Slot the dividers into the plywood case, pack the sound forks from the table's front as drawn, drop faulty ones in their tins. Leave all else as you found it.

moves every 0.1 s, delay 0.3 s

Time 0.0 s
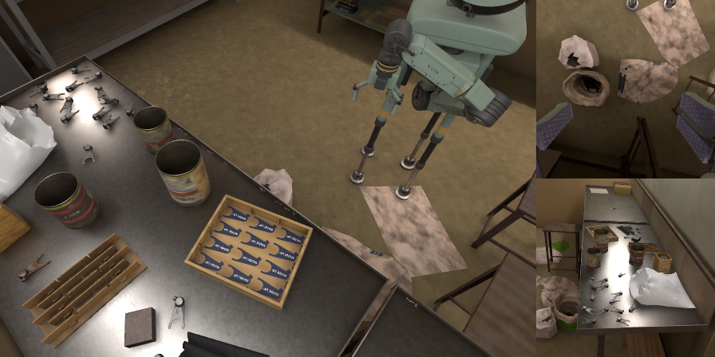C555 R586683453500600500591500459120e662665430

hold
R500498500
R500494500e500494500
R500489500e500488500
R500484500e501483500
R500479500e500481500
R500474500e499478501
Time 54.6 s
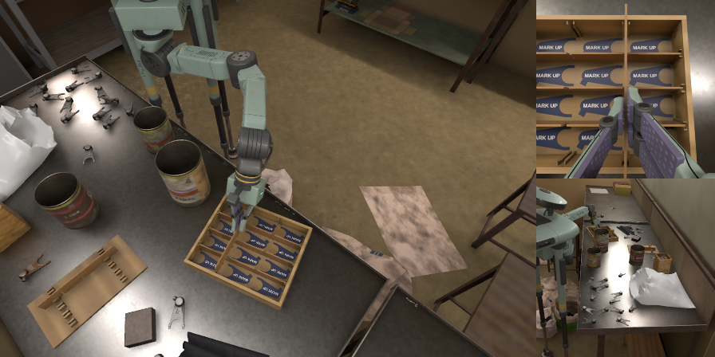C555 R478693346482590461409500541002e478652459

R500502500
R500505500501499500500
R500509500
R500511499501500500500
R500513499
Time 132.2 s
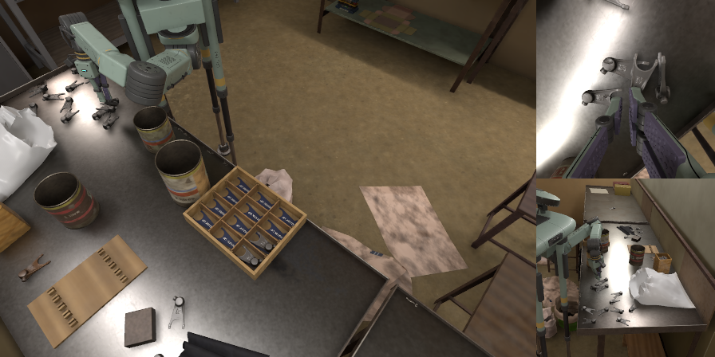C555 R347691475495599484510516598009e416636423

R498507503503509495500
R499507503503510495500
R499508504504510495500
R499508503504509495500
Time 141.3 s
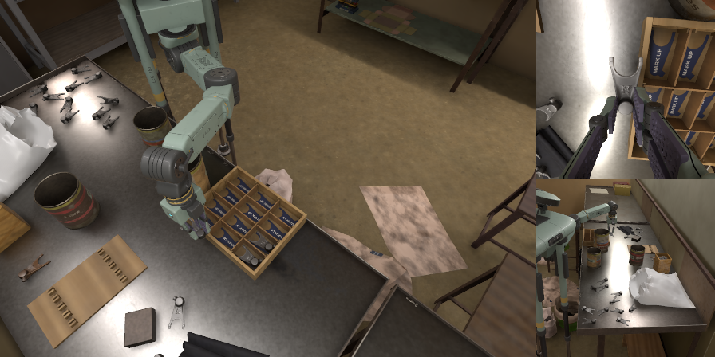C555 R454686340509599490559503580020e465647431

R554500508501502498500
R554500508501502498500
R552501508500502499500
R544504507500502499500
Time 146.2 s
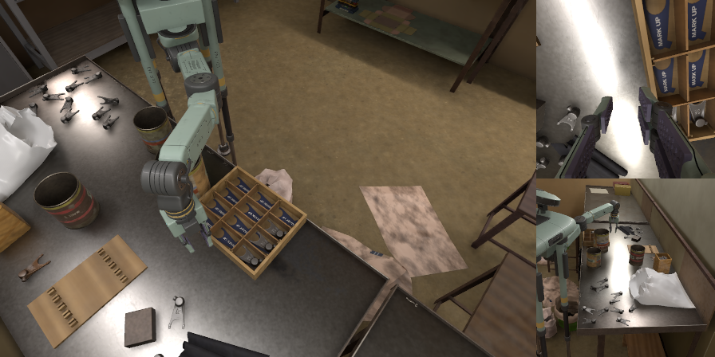C555 R450686331507599489583500556033e452647425

R452500525500508501500
R454500532500508501500
R458500537501508501500
R461500539501508501500
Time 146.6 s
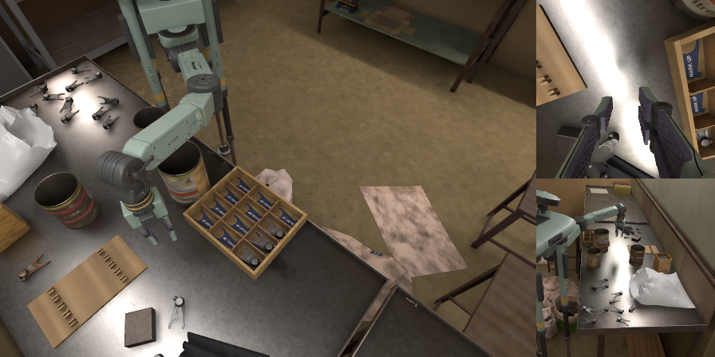C555 R426686337507599489589499545033e453648425

R462500541501507501500
R463500541501507501500
R462500542501507501500
R462500542501507500500
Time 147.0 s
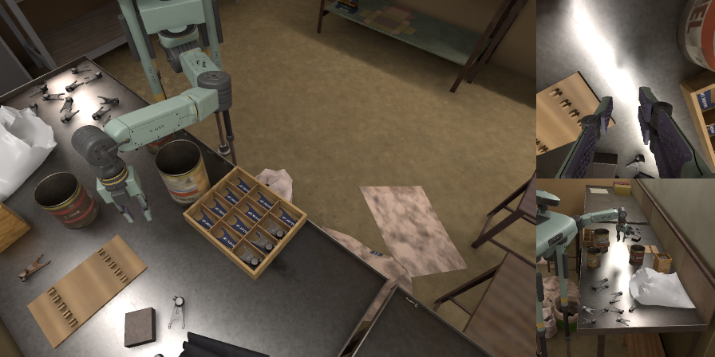C555 R408686353505599488594500534033e460648429

R463500541501507500500
R461500542501507501500
R463500540501507501500e491501495
R462500541501507500500
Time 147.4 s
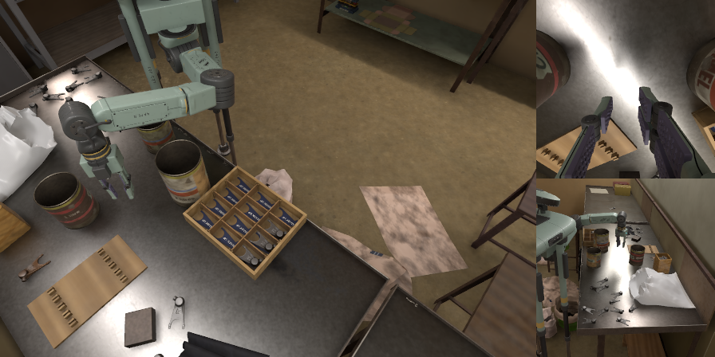C555 R392686372504599487597500524033e462647430

R462500542501507500500
R462500541501507500500
R462500541501507501500
R462500541500507501500
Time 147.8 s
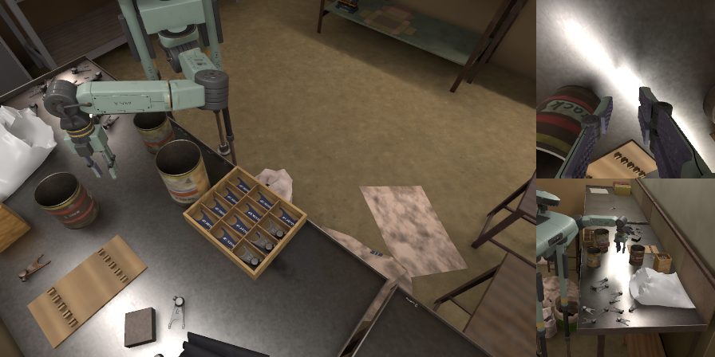C555 R375686390502599487599500514033e458646428

R462500541500507500500
R462500541500507500500
R462500541501507500500
R463500540501507501500
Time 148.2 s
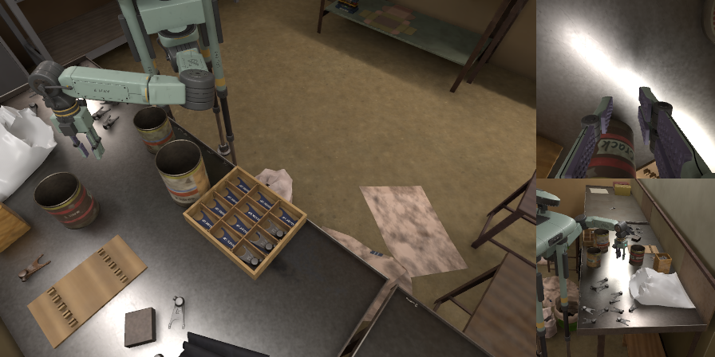C555 R359686408500599487600500503033e449643425

R461500541500508501500
R463500540500507500500
R462500541500507500500
R461500541500507501500
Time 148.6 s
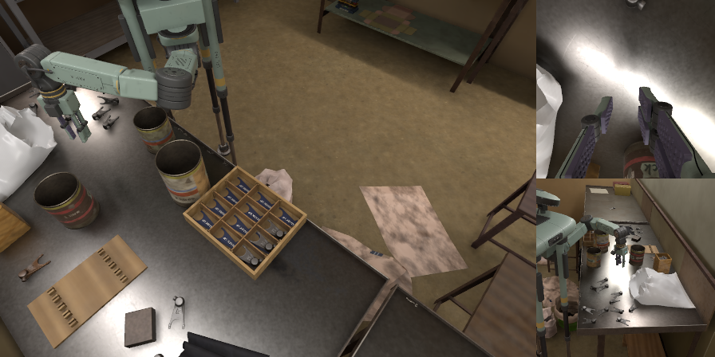C555 R340686428499599487600500491033e429639422

R463500540500507501500
R464502540500507500500e454500506
R463506540500507500500
R467510535500507501500
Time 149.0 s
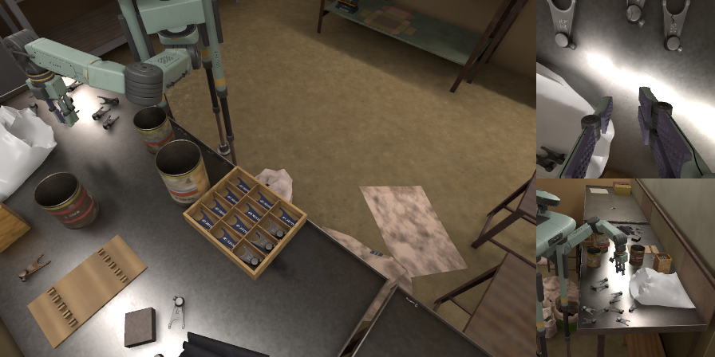C555 R326686444497599486598500482033e415637423

R474514528500506501500
R482514520500504501500
R490510511
R495505505500501500500
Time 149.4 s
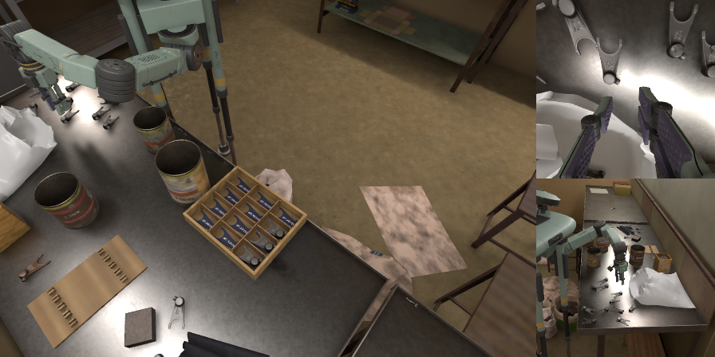C555 R311689461496599486596500472033e395637427

hold
hold
hold
hold
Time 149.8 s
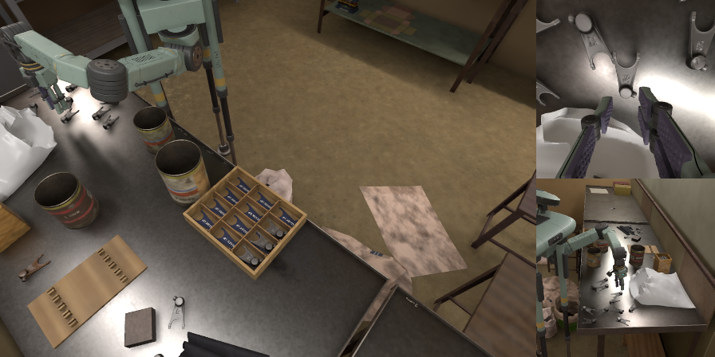C555 R307693465496599486595499469033e388638429

R500505499503500499500
R500511498507501498495
R500515498509501498500
R500516498509500498500
R500515499506500498500
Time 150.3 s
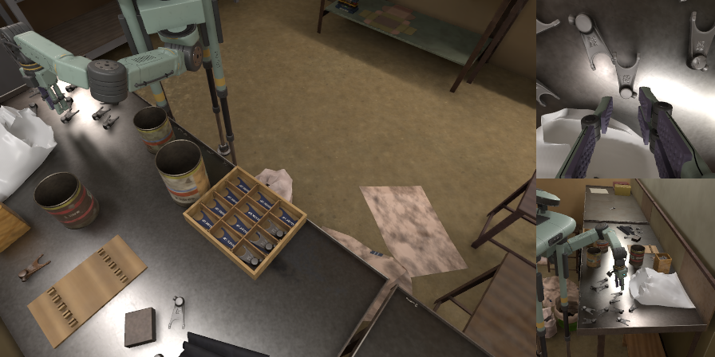C555 R307694465496599488595500469033e388639428

R500512500
R500508500
R500505500500500500494
R500503500
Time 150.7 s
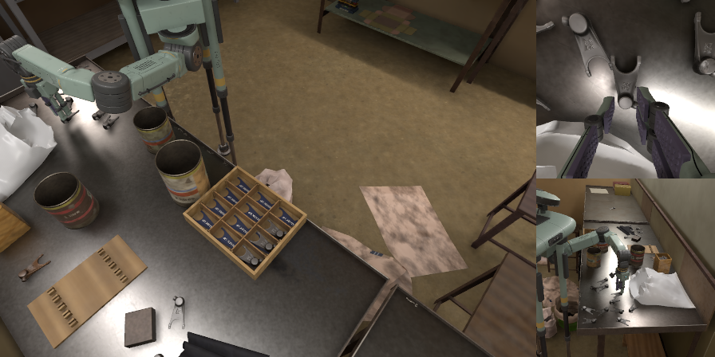C555 R307700464500600500595500468028e389646426

R500502500
hold
R500502500500500500490
R500502500500500500490
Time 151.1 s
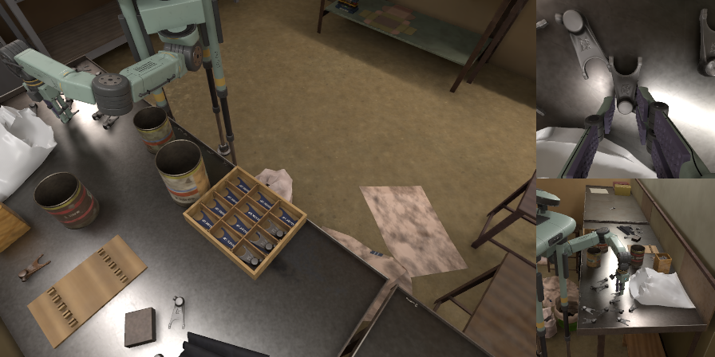C555 R307703464500600500595500468022e388647425

R500502500500500500490
hold
hold
hold
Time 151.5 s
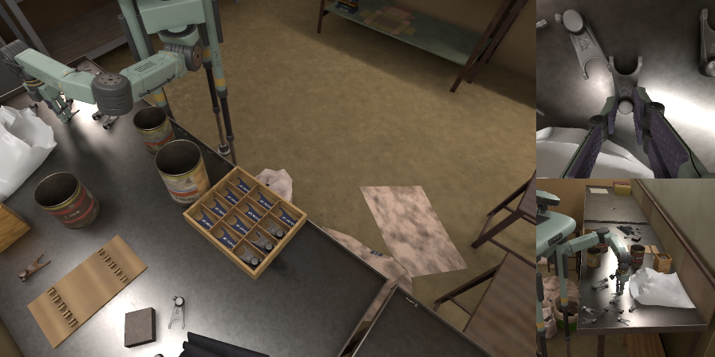C555 R307703464500600500595500468020e388647425

R500495500
R500487500
R500477500
R501472499
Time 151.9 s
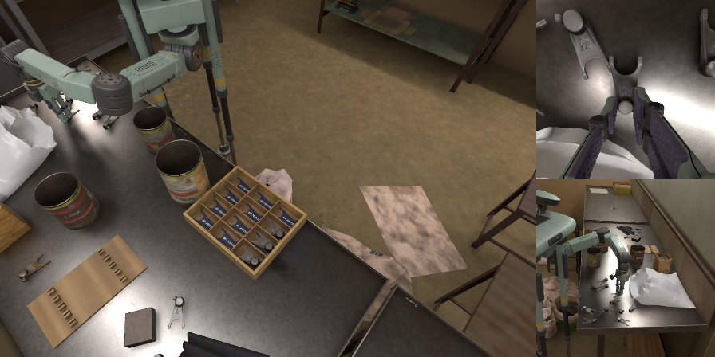C555 R307703464500600500595500468019e388647425

R505472494500498500500
R512474487500496499500
R523481476500494499500
R533489466499493499500
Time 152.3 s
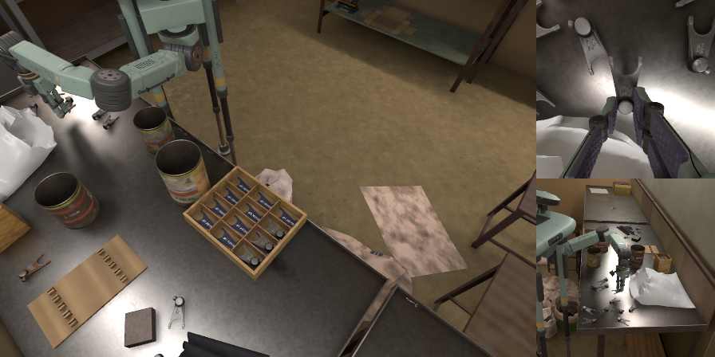C555 R307694464500600500595500468019e389644426

R538496461499493499500
R539499459499493499500
R538500460500493499500
R538500460500494499500
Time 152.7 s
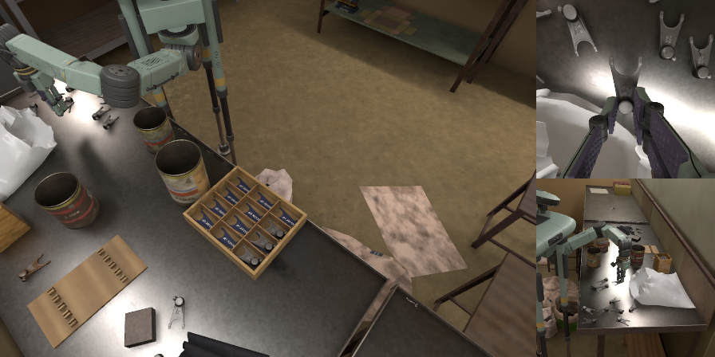C555 R316686454500600499597499476019e400640424

R538500459499494499500
R538500460499493499500
R538500460499493499500
R538500460499493499500
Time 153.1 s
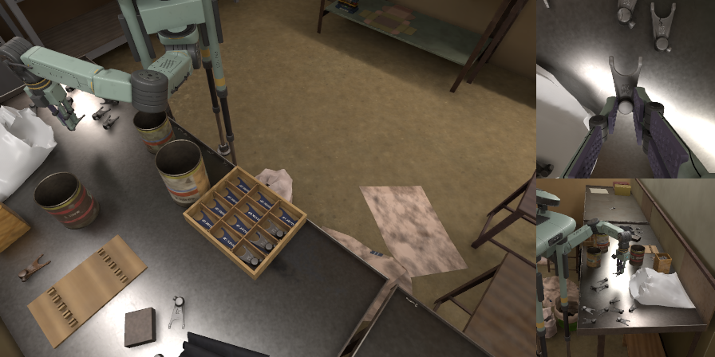C555 R333686436501600499599499486019e420642421

R537499461499493499500
R538499460499493499500
R538500460499493499500e530490512
R539500459499493499500e528488513
